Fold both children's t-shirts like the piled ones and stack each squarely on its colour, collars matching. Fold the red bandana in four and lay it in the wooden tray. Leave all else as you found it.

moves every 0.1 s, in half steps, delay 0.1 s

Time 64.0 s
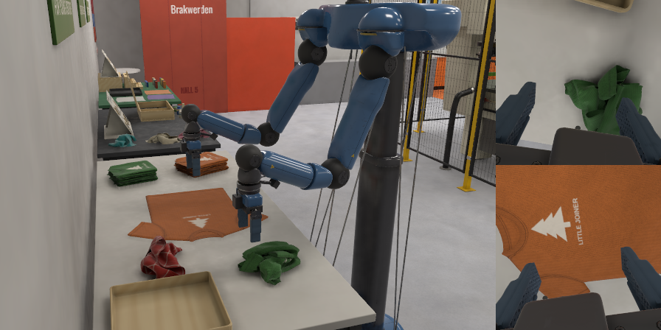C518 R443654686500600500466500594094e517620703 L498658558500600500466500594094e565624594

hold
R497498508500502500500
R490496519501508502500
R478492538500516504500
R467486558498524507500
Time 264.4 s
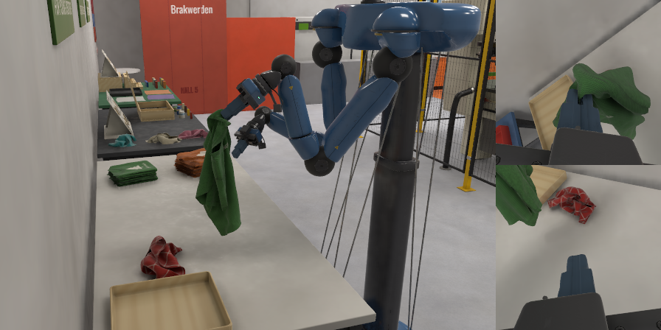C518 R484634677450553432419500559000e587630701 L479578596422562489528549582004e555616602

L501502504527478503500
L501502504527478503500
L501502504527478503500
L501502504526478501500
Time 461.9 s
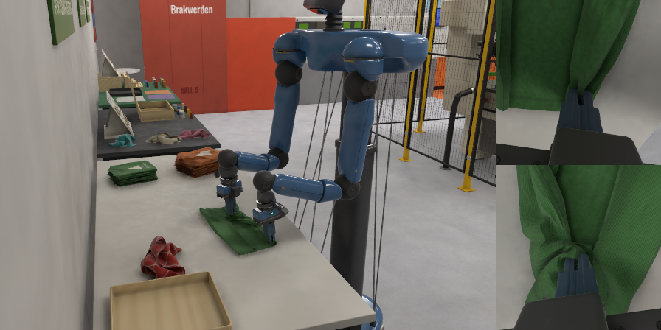C518 R480694674507599508429510430003e529653728 L517699627512599506586487550004e587654645

R494516496507506491500 L497504499
R497508497504504494500 L497504499501500497500
R500504500
hold
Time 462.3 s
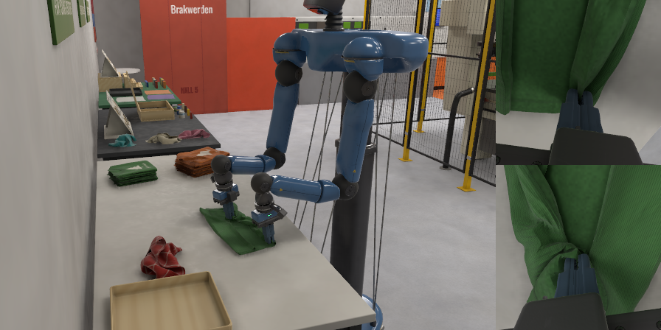C518 R479697673513598512427518434003e525651724 L517700627514599508586484549004e585654644

hold
hold
R500500500500502500513
R500498500500500500519
hold
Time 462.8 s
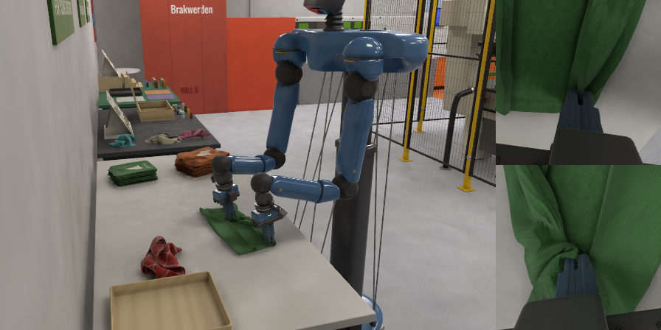C518 R479697673513598511427517434003e525651724 L517700627513599508586485549004e585654644

hold
hold
R497498499
hold
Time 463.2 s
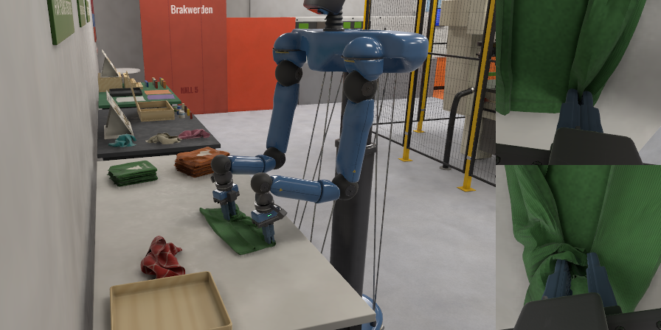C518 R479697673513598512427517434022e525651724 L517700627513599508586484549004e585654644

R500500500
hold
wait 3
R498498507497500508497
R497496514492500514490
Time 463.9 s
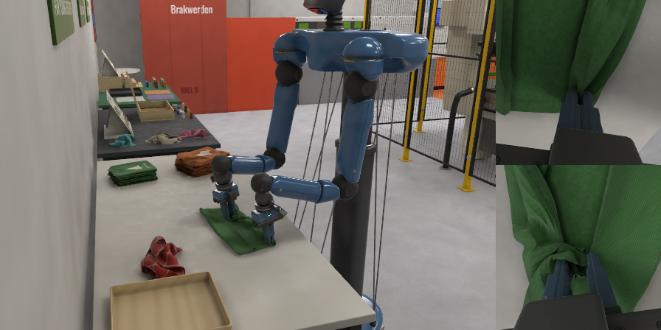C518 R479697673513598512427517434022e525651724 L517700627513599508586485549004e585654644

R498496511495500508490
R500498504
L500500500
R500502500500500500494
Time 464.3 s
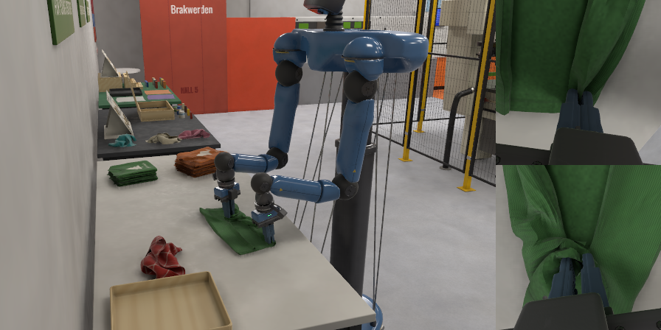C518 R479696675507599508426510433012e528652728 L517700627513599508586485549004e585654644

R500500500500500500494
hold
hold
hold
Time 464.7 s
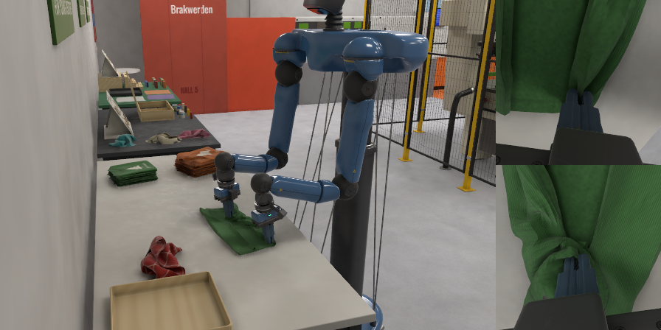C518 R479697675507599508426511433003e528652728 L517700627514599508586484549004e585654644

hold
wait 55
R500496500499500503500
R501492502497498503500 L500498500499500503500
R501486504494496507500 L503496501
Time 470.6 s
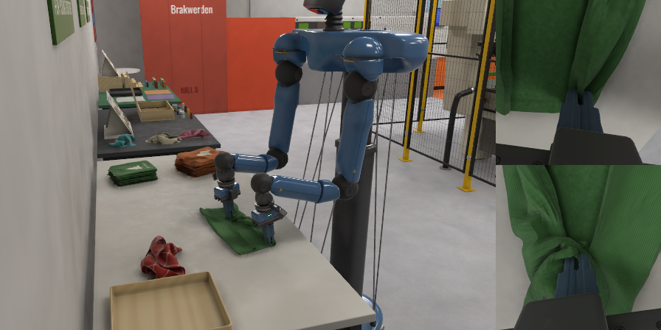C518 R479696675506600508426510433003e528652728 L517700627513599508586484549004e585654644

R502478506493494509500 L505494502497500503500
R504474509492494512500 L505494502498500505500
R504474511490494513500 L504494500498502505500
R504474509490492513500 L504494500498500505500
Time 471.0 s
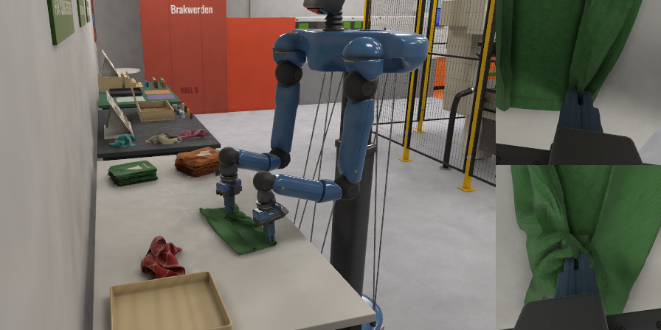C518 R479692676500600503428502430003e532653732 L517699627510599506586488550004e587654645

R502474510492492512500 L503494503498500505500
R502474512494494511500 L505494502497500503500
R501474515494494511500 L504494500497500503500
R502474516494492511500 L505494502498500505500
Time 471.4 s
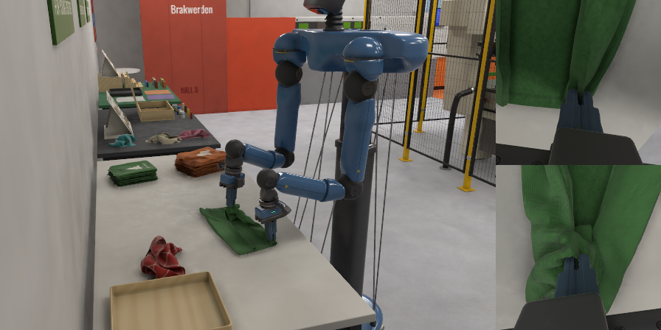C518 R480686679491599496433490427003e537654737 L518698628507600504587492550004e590654646

R503474518495492510500 L505494502
R503472518497494508500 L507494502497500503500
R502474521497494508500 L507496502497500503500
R502474521497494510500 L505496502
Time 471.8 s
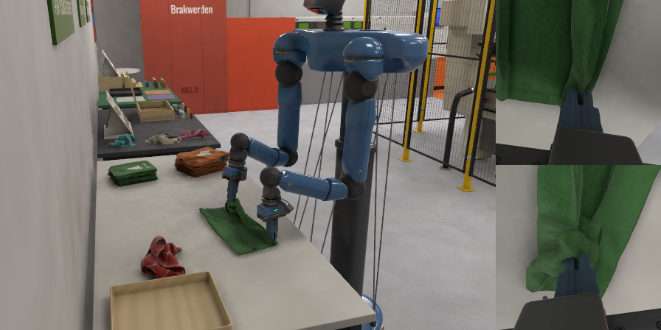C518 R480680683484598491438482424003e541654741 L520696628504600502587496550004e593654647

R502474523497494510500 L506494504499500503500
R500474523497494508500 L508494503497500503500
R500476523497494508500 L508496503497500503500
R501482519498496507500 L505498502499500503500
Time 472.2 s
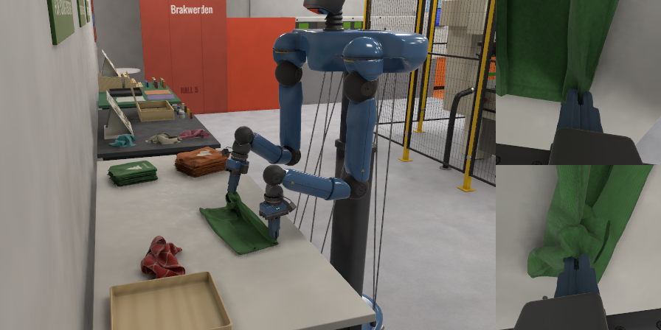C518 R480675687478597487443476421003e545654745 L521695629501600500587498550004e596654647

R501488513500498504500 L503498501
R500494504501498502500
hold
hold
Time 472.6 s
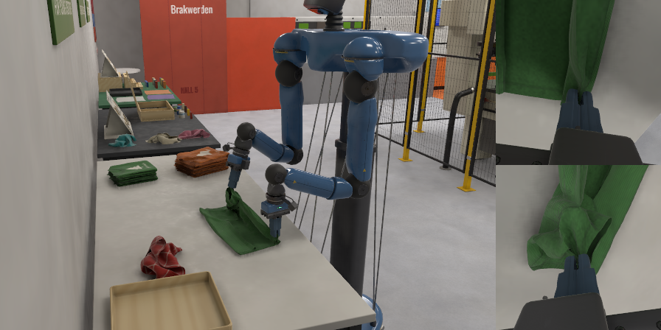C518 R481672690475596486446474420003e547654747 L522695629500600500587500550004e597654648

hold
hold
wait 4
R501496502
R502490506499498503500
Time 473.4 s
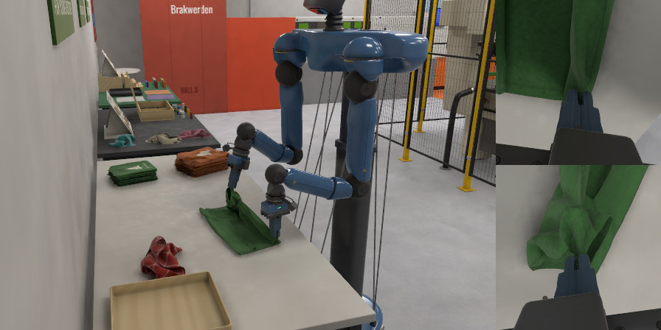C518 R481672690475596486446474420003e547654747 L522695629500600500587500550004e597654648

R503482507500496504500
R504478509500494504500
R504476511500494504500
R504474511498494505500
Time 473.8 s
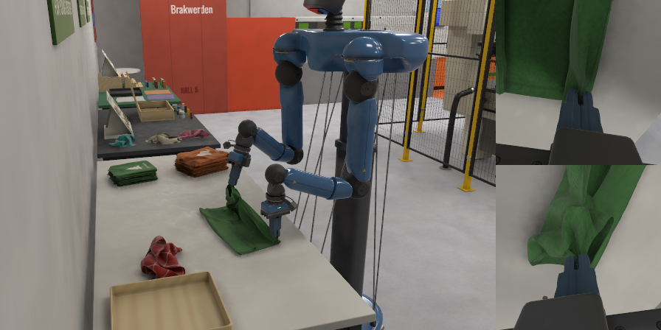C518 R481669691473595485449472419003e547654747 L522695629500600500587500550004e597654648

R506474510498494505500
R506476510500496506500
R503482507501496504500
R501488504501498502500
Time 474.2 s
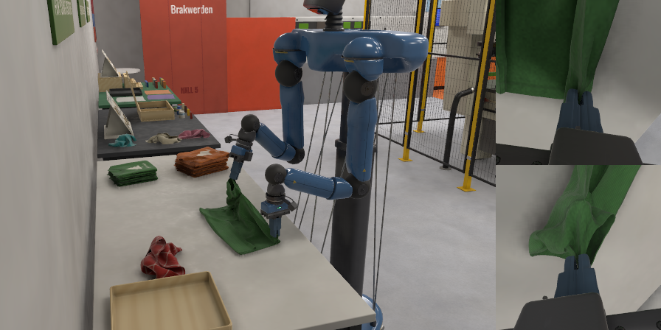C518 R482663694469594482453469417003e549653749 L522695629500600500587500550004e597654648

hold
hold
hold
R501498502
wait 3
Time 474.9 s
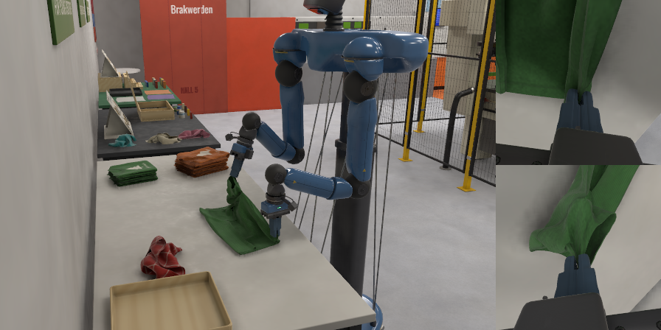C518 R483662694469593482454469417003e549653748 L522695629500600500587500550004e597654648

hold
R498500501501494502500
R498500501503490503500
R498500501505484502500
R498500501508476503500 L501500497
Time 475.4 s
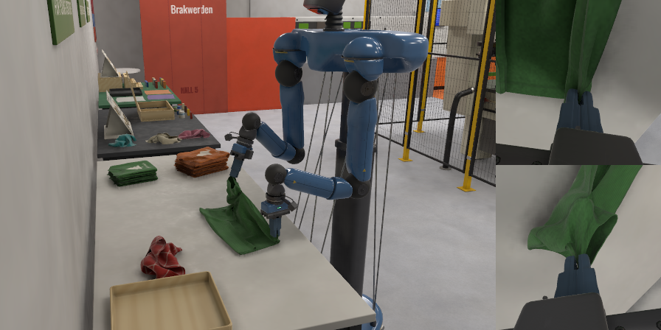C518 R482662694469593482459470414003e549653749 L522695629500600500587500550004e597654648

R496500501510474505500
R496500500510472505500 L499500498
R493502498508472505500
R491504499508472505500 L499500498
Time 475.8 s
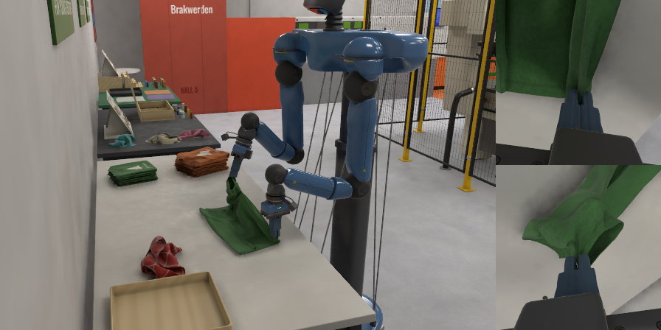C518 R481662694470594482479475405003e548653748 L522695629500600500587500550004e597654648

R491502499510470505500 L499500498
R491502499510470505500 L497500499
R490504497510472505500 L497502499
R490506497510474505500
